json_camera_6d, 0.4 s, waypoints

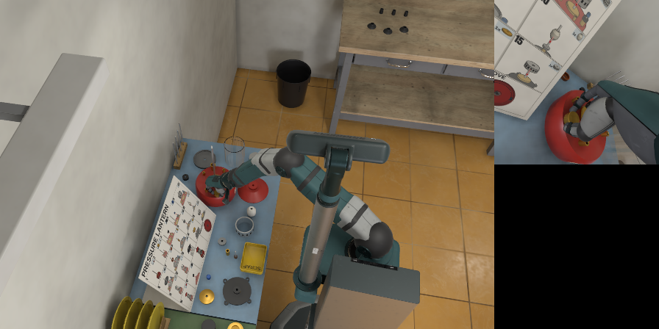R -127 117 1973, 6 51 86, -85 -42 31, 11, tips 16 27 124, 21 62 125, 7 45 63. Base. Camera 1763, 0 -58 -81
{"arm": {"position": [-0.127, 0.117, 1.973], "rotation": [-0.517, 0.752, -0.408, -0.854, -0.421, 0.306], "gripper": 0.011, "thumb": [0.016, 0.027, 0.124], "index": [0.021, 0.062, 0.125], "middle": [0.007, 0.045, 0.063]}, "base": [0.000, 0.000, 0.000]}

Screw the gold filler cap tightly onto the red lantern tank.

{"arm": {"position": [-0.127, 0.117, 1.973], "rotation": [-0.624, 0.647, -0.439, -0.782, -0.507, 0.364], "gripper": 0.000, "thumb": [0.020, 0.042, 0.120], "index": [0.018, 0.049, 0.121], "middle": [0.007, 0.045, 0.063]}, "base": [0.000, 0.000, 0.001]}
